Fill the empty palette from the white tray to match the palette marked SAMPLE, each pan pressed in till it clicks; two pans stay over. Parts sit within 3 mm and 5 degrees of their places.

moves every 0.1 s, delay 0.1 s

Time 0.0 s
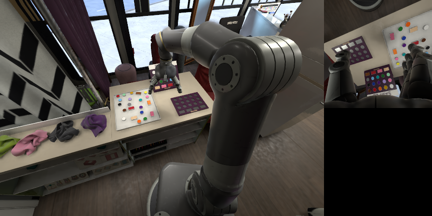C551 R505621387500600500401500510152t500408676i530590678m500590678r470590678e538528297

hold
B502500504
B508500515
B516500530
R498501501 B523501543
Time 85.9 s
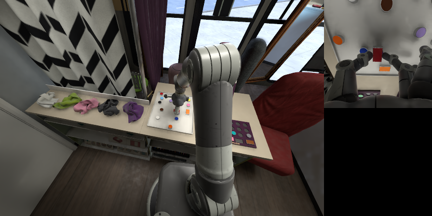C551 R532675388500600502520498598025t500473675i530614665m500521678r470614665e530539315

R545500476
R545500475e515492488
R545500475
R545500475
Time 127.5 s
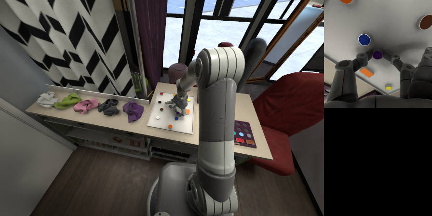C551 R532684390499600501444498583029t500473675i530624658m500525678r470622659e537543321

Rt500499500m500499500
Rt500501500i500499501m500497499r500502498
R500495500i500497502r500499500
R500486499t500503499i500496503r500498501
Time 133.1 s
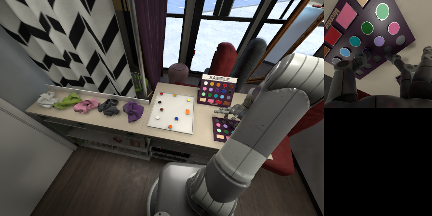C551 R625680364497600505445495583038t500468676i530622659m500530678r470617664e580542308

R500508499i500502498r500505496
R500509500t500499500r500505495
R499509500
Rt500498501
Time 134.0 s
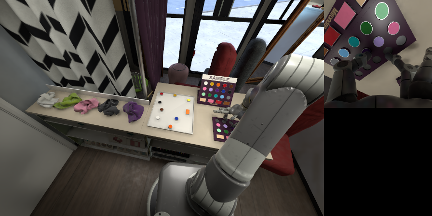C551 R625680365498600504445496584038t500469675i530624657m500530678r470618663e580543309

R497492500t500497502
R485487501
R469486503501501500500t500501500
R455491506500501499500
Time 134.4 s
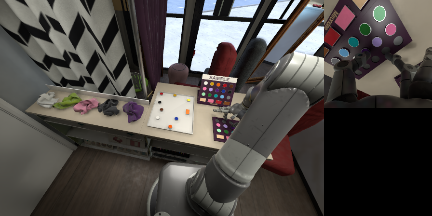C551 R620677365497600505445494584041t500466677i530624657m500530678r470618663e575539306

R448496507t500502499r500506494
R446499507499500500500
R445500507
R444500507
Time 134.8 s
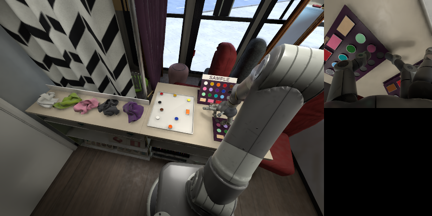C551 R600675367498600504446495584039t500468676i530624657m500530678r470619662e566536305

R444500507499501500500
R445500507
R445500507
R445500507
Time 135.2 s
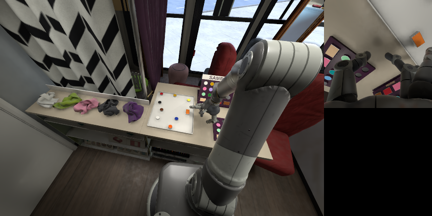C551 R573675371498600503447496585039t500468676i530624657m500530678r470619662e553533305

R445500507499500500500e474500503
R445500507
R444500507500501500500
R450500506500501500500
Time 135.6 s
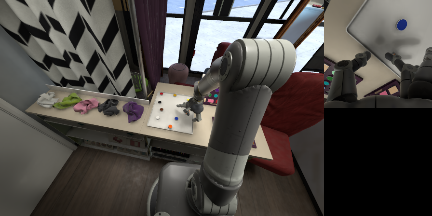C551 R551675374499600502447497585039t500468676i530624657m500530678r470619662e545533306

R456502505
R466505505499500500500
R478508503
R489508502
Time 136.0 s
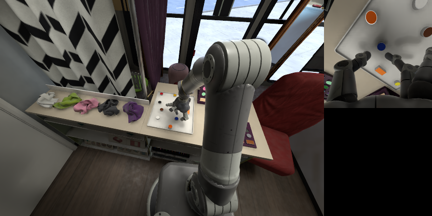C551 R532676376500600502448499585039t500468676i530624657m500530678r470619662e537534308

R496505501
hold
hold
hold
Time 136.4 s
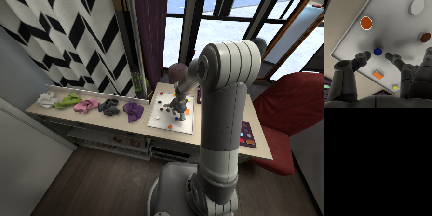C551 R528678377499600501448499585039t500468676i530624657m500530678r470619662e535535310

R500507500
R499514500
R499514501
R500509500
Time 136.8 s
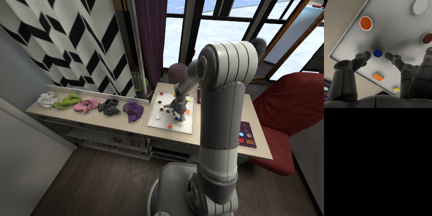C551 R528682376499600501448499585039t500468676i530624657m500530678r470619662e535537313

R500504499
R500501500
hold
hold
Rt500504500m500495500
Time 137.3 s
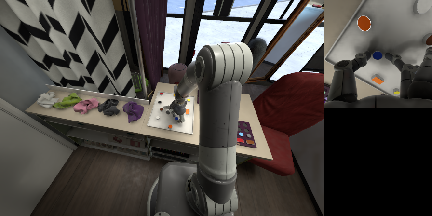C551 R528684377499600501448498585039t500468676i530624657m500530678r470619662e535538314

Rt500508500m500493500
Rt500503499i500497502m500496499r500504496
Rt500503500i500501500m500497500r500506495
Rt500505500m500495500
Rt500504500
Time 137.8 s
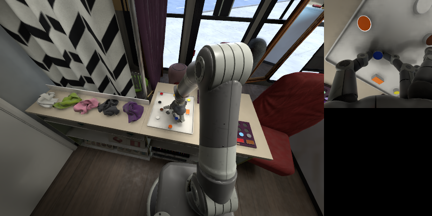C551 R528684377499600501448498585028t500473676i530623658m500525678r470620661e535538314

Rt500501500m500499500
Rt500501499i500497503m500496498r500499501
R500499500i500494505r500496503
R500491500t500504499i500493506m500494498r500495504
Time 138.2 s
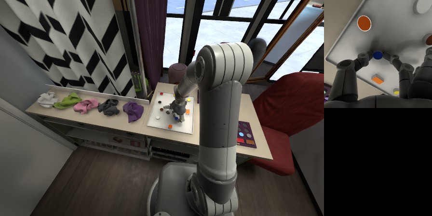C551 R528684377499600501448498585027t500474676i530624657m500524679r470624658e535538314

R503483499i500493506m500495499
R516480497i500494504m500496499r500494504
R530482494
R542489492m500495499r500495504
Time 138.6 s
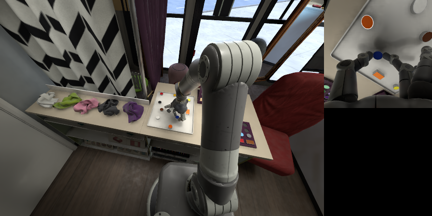C551 R533677376499600502448498585026t500474676i530615665m500523678r470617663e539534308

R549496490
R552499490500501500500
R552500490
R552500489
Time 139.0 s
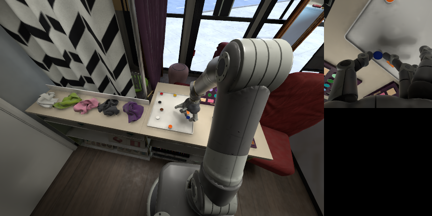C551 R555675371499600502449498586026t500474676i530613665m500523678r470614666e547532305

R552500490
R552500490i500499501
R552500490
R552500490
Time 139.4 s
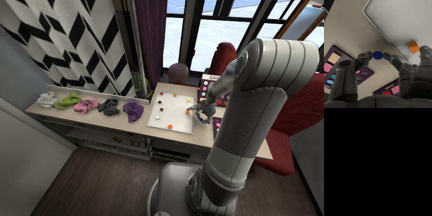C551 R575675368499600502449498586026t500474676i530613665m500523678r470613666e554532304

R552500490
R552500490
R551500489
R551500490500501499500
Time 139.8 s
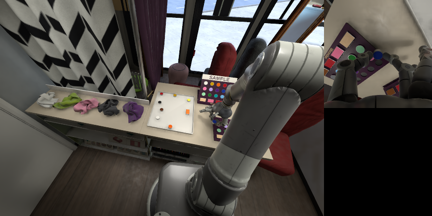C551 R598675363499600502449498586026t500474676i530613666m500523678r470613666e564534304

R552500490
R552500490
R551500490e522510504
R546501490e520511504
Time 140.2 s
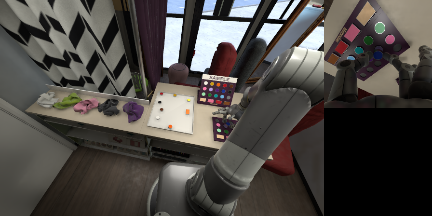C551 R624675358499600502449498586026t500474676i530613666m500523678r470613666e576539305

R540502492
R531504494
R521505496
R510506498
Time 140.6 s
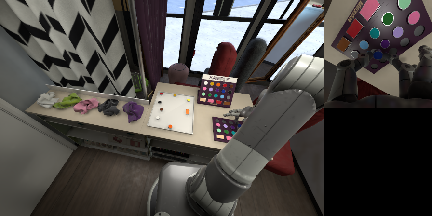C551 R638676355499600502449498586026t500474676i530613666m500523678r470613666e582542305

R503506500
R500505500
hold
hold
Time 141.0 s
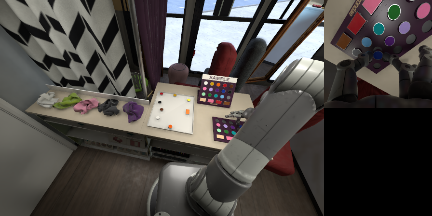C551 R641678355499600502449498586026t500474676i530613666m500523678r470613666e585544306

hold
R500505500
R500510500
R500510500
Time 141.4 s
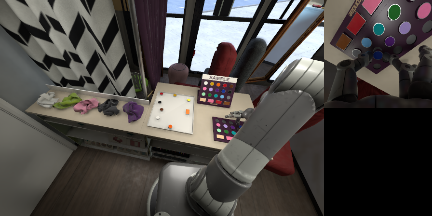C551 R641679355500600502449498586026t500474676i530613666m500523678r470613666e585544306

R500507500
hold
R500501500
hold
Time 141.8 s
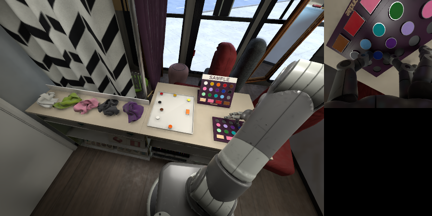C551 R641682355500600502449498586026t500474676i530613666m500523678r470613666e586546308

hold
Rt500501499m500497499
Rt500501500m500499500
Rt500498500m500502500
Rt500497500m500503500
Rt500495500m500504500
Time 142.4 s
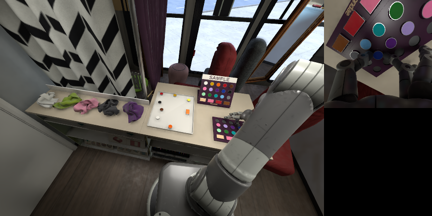C551 R641682355500600502449499586027t500474676i530613666m500525679r470613666e586546308

Rt500493500i500503498m500505499r500503498
Rt500493501i500507495r500507495
Rt500493501i500509493r500508493
Rt500494501i500508494m500501500r500507494
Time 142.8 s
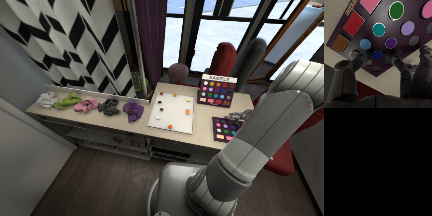C551 R641682355500600502449498586037t500469675i530617663m500530678r470619662e586546308

Ri500506495r500504496
R500497499r500503497
R500489499r500505496
R496487508501500501500t500501500
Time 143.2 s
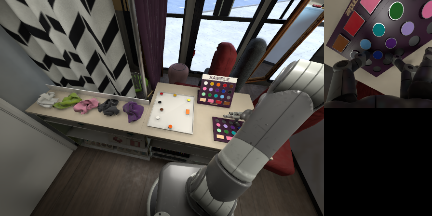C551 R641682354500600502449498586042t500465676i530624658m500531678r470620662e586545307

R488493522503500502500t500503500r500505496
R487502524503500502500r500504496
R493507513
R499508503
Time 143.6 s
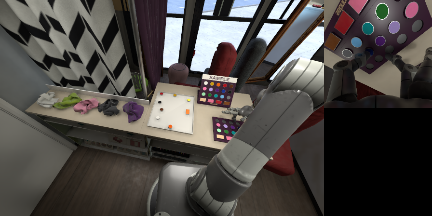C551 R638679361498600505449495586041t500466676i530624657m500531678r470623658e585545308

R500509500501500501500t500501500r500501499
R499510500
R499509501
hold
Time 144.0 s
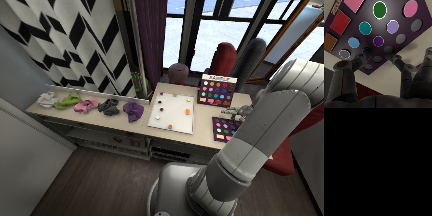C551 R638680362498600504450495586039t500468675i530624657m500531678r470625657e585546309

hold
R499499501
R495491502502501501500
R483486507501503501500
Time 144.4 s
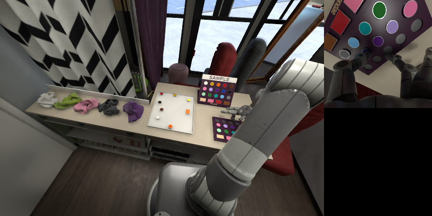C551 R637679362497600504450495586040t500468676i530624657m500531678r470625657e584545308

R468486512500504500500
R457492517500505500500
R452497519500505500500
R450499520500504500500
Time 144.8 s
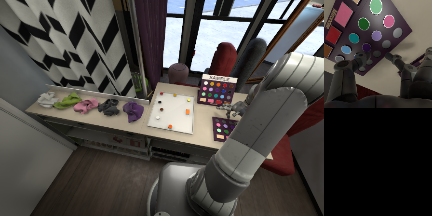C551 R622675368498600505456495590039t500468676i530624657m500531678r470625657e574540308

R450500520499504500500
R450500521500505500500
R450500520500505500500
R450500519499504500500
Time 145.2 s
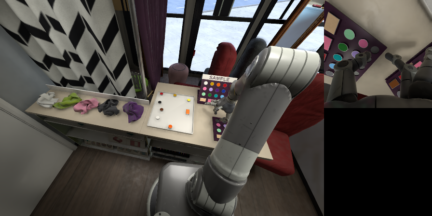C551 R603675376499600505462495592039t500468676i530624657m500531678r470625657e566539311

R450500520500504500500
R450500521500504500500e474501509
R450500520500504501500e474503510
R451500520500505501500e476504509
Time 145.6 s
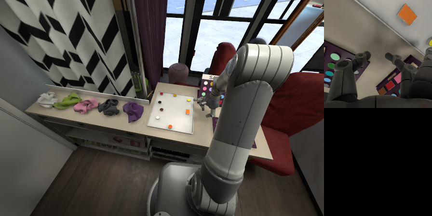C551 R577675386499600504469496595039t500468676i530624657m500531678r470625657e552539316

R451500520500505500500e477505509
R450500520500504500500
R450500520500504500500
R451500520499504500500
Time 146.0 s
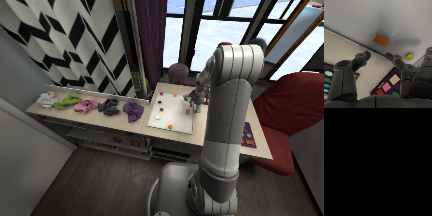C551 R555675395499600504476496597039t500468676i530624657m500531678r470625657e541542320

R451500520500504500500
R450500520500505500500
R450500520500505500500
R450500519500504501500
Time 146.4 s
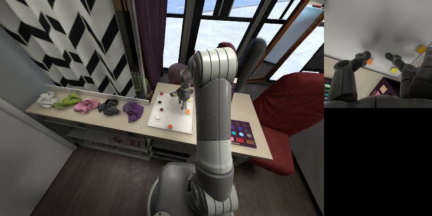C551 R536675403500600503482497598039t500468676i530624657m500531678r470625657e533545323

R450500520500504501500
R451500520500504500500
R451501520500504500500
R455501518500505500500
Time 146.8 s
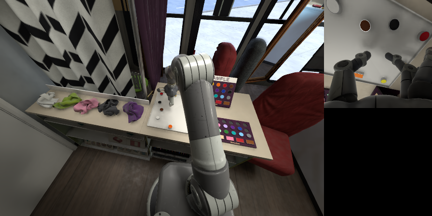C551 R511675413500600502490498599039t500468676i530624657m500531678r470625657e520554329

R463502515500505501500
R474506511501504501500
R484509507501503500500
R492507503
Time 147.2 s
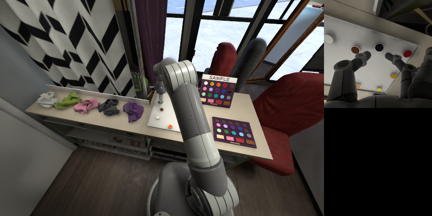C551 R497677419500600502497498600039t500468676i530624657m500531678r470625657e513561333

R498504501
R501502500500500501500
hold
hold
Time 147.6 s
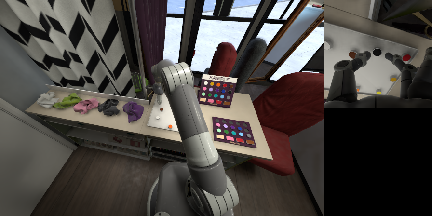C551 R495679419500600502498498600039t500468676i530624657m500531678r470625657e513562333

R500499499
R501500499
R501507500
R501513500
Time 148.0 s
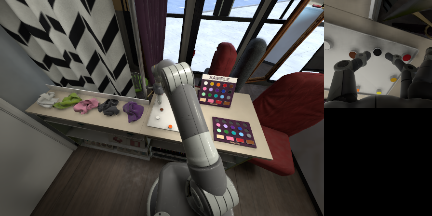C551 R495679419500600502498498600039t500468676i530624657m500531678r470625657e513562333

R501513500
R501509500
R500504500
hold
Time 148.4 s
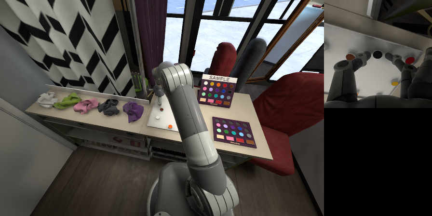C551 R496684419500600501498499600039t500468676i530624657m500531678r470625657e513564335

hold
hold
Rt500509500m500492500
Rt500502500m500498500r500499501
Rt500503499i500496504m500496499r500495504
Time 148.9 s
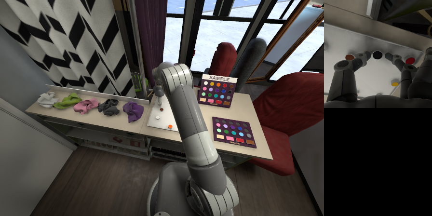C551 R496684419500600502498498600033t500471676i530624657m500527678r470625657e513564335

Rt500505500i500501500m500495500r500500501
Rt500505500m500496500r500501499
Rm500496500
Rt500501499m500498499r500501500
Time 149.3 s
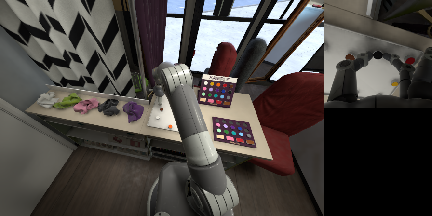C551 R496684419500600502498498600027t500474676i530624658m500524678r470623658e513564335

Ri500498502m500497499r500496504
R500496500500501500500i500496503r500494505
R500487499500502500500t500503499i500496504m500496499r500494505
R508480496500503500500r500496503
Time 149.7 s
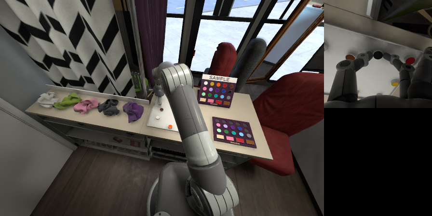C551 R496683419500600502499498600027t500474676i530621661m500524678r470620661e513563334

R521479491500505500500i500495503r500495504
R534485486500507500500
R543492482500508500500
R547498480499508500500i500498502r500498501
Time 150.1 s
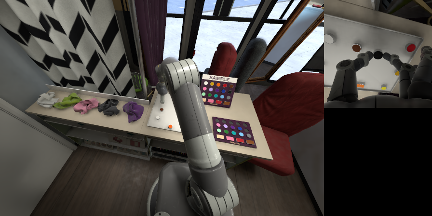C551 R504675415500600502506498600027t500474675i530616664m500524678r470615665e517556330

R548499479499508500500e515484489
R549500480500507500500
R548500479500507500500
R549500479499508499500
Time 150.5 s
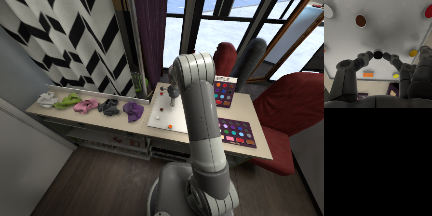C551 R528675405500600502519498598027t500474675i530614666m500524678r470613666e527547323

R548500480499508499500
R547500480499507500500
R548499480500507500500
R549499480500508500500
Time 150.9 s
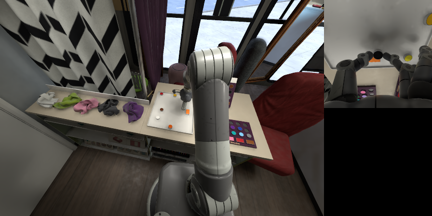C551 R549675396500600502530498595027t500474675i530614666m500524678r470613666e535542320

R548500479499508499500
R548500479499507499500
R548500480500507500500
R548500480500507500500
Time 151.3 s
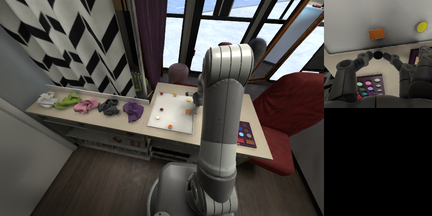C551 R571675387501600502541498591027t500474675i530614666m500524678r470613666e544540317

R547500479499508500500
R548499480500508499500
R548500480500507499500
R548500479500507500500
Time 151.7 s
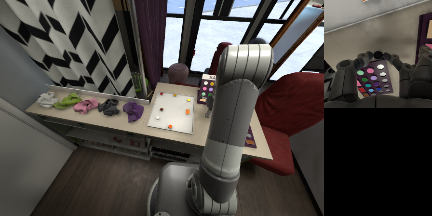C551 R589675379501600502550498587027t500474675i530614666m500524678r470613666e550539316

R548500479500508500500
R548500479500508500500
R548500480500507500500
R548500480500507499500
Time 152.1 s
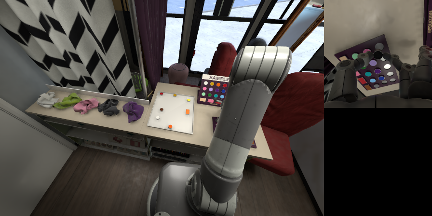C551 R611675370501600501560498580027t500474675i530614666m500524678r470613666e560540315

R548500480500508499500e519507503
R548499480500508500500e521508503
R548500479500507500500e524510501
R545501480500507499500
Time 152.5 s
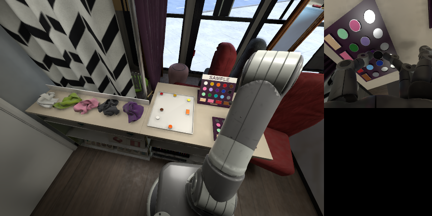C551 R632675361501600501569498573027t500474675i530614666m500524678r470613666e569543316

R540501483500508499500
R532502487500508500500
R524505490500507500500
R514506494500506499500
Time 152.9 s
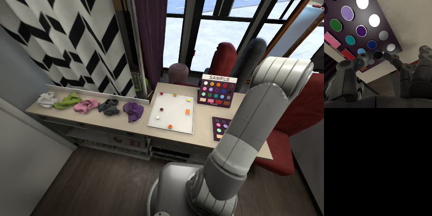C551 R651676353501600501578499563027t500474675i530614666m500524678r470613666e580549316

R505506497500504499500
R501505499
R500504500
hold
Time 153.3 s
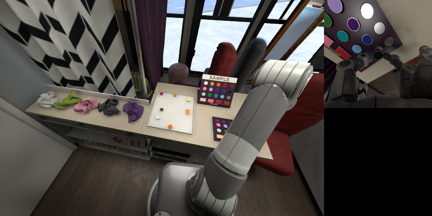C551 R654678352502600501581498559027t500474675i530614666m500524678r470613666e581550317

hold
hold
hold
R500505500
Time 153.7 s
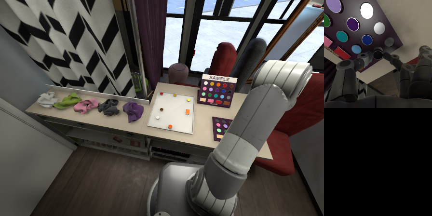C551 R654679352502600501580498559027t500474675i530614666m500524678r470613666e581550317

R499510501
R499510501
R500506500
R500503499
